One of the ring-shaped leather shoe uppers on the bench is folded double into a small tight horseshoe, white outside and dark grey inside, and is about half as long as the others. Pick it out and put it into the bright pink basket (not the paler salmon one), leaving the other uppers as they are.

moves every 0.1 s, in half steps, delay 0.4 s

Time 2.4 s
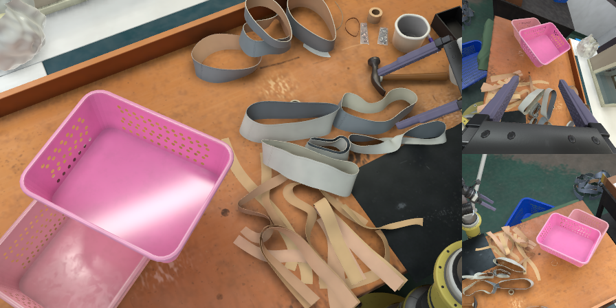C560 R559678378425566503473465590080e630651309

hold
R499514506
R498534517
R499558529495504502500
R499580540492508503500
R499592549489512503500
R500596552489514503500
R502596553489516503500
R502596553487518502493
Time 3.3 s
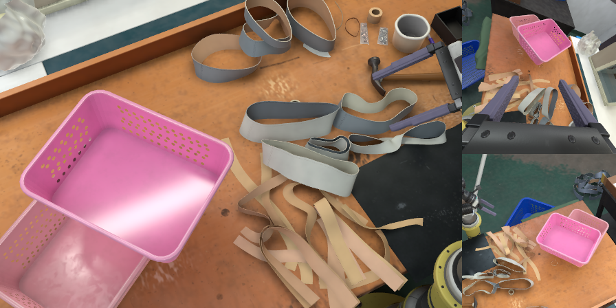C560 R559690384425566503476468592080e628650312

R502596553488518501500
R504594554491518500484
R504594554491518500500
R502594553489518499491
R502594553489518499500
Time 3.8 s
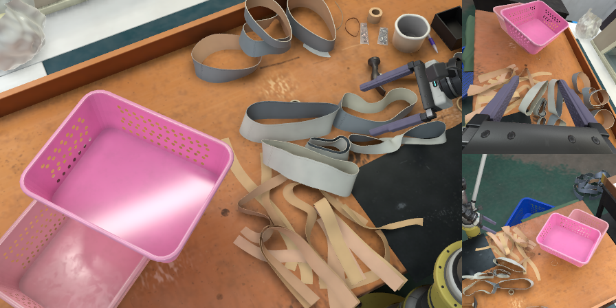C560 R559716399423564507491478597073e622650328

R502596553491518500494
R499596549491518500500
R497596548490518502500
R494598546490518502500
R491598543490518502500
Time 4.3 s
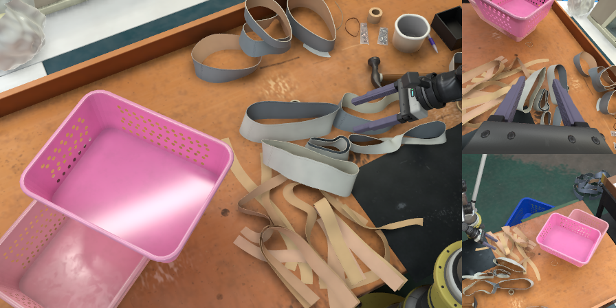C560 R560743413425565513507488599048e618655351

R488598536490516502500
R483596532493512501500
R481580524
R485556512500502500500
R490530506
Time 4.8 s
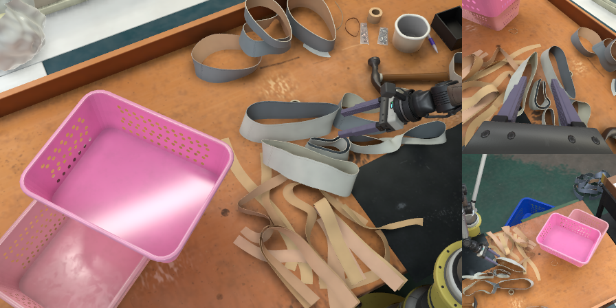C560 R558770425427566519523498597048e612669374

R496510503
R500502500
hold
hold
R495512502
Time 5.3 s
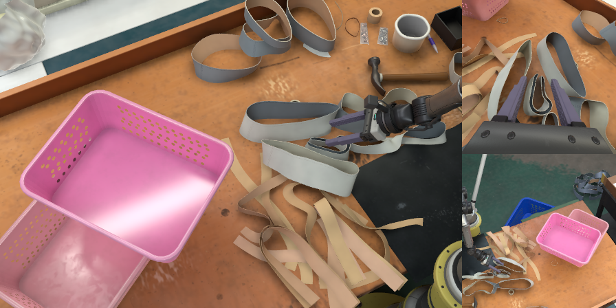C560 R554784429427566520526500597048e609678383

R487532507497500501500
R482548509
R479556509
R481552506
R485540503
R487530502
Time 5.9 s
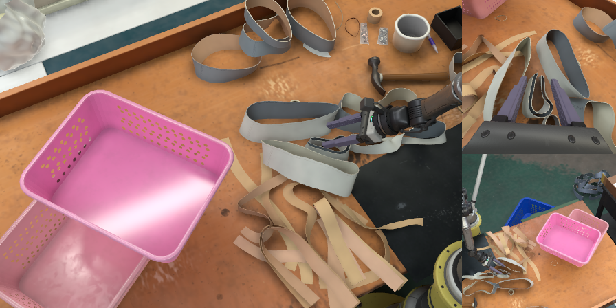C560 R552790430427566519526501597048e606683387

R489528503
R494520503
R496508503
hold
R500500500500500500460
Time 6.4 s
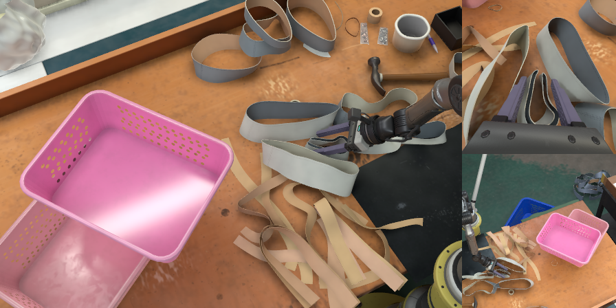C560 R548801431427566519526501597048e602693392

R500500500500500500460
R500500500500502500460
R500500500500502500490
R500500500500500500493
R500500500500498500492
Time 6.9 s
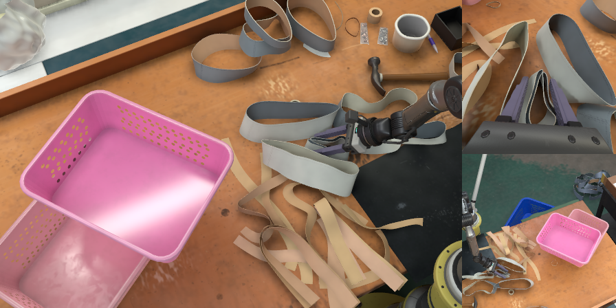C560 R547802432427566519526501597027e602694392

hold
hold
hold
hold
hold
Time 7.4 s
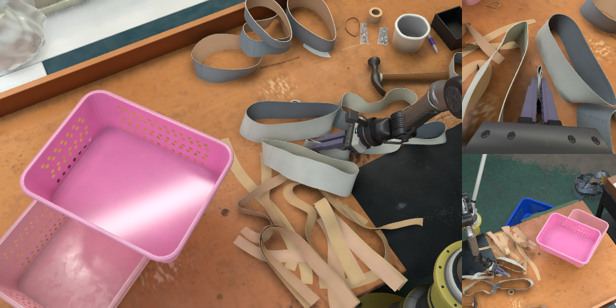C560 R547802432427566519526501597006e602694392

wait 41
R500478500
R500456500
R498432499
R496416498
R491412495
R486418493
R481438493500500500500
R483458493
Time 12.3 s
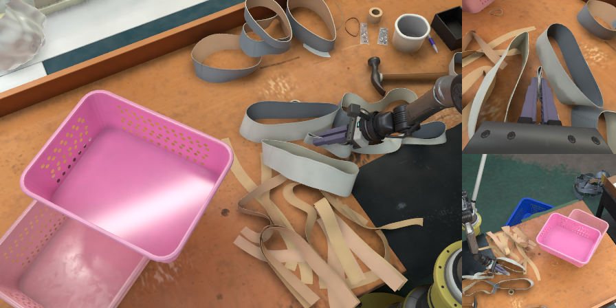C560 R547788432427565519526501597006e604683386

R490480497
hold
R500500500
hold
R498496499
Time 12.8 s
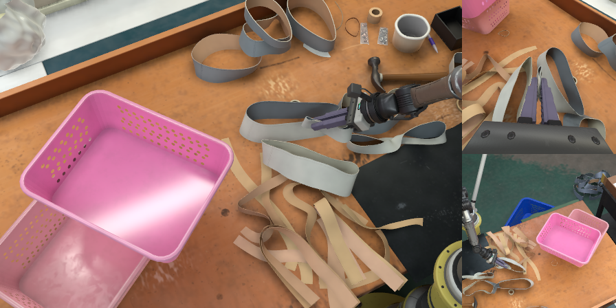C560 R543773430427566519526500597006e604673378

R492480498
R485460494
R470436489
R455420483500498500500
R444416482500496500500
R437420478500496500500
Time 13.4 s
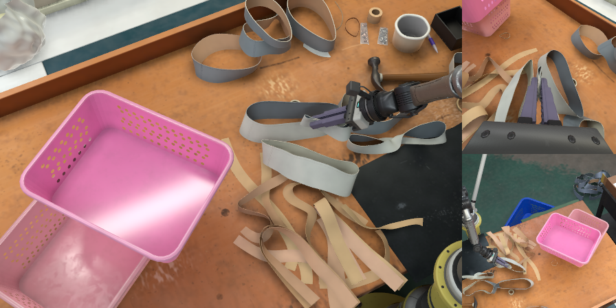C560 R542770430427566519526500597006e604670376

R432426476500496500500
R426432473500494500500
R420440472500494500500
R414444471499494502500
R412450470499494502500
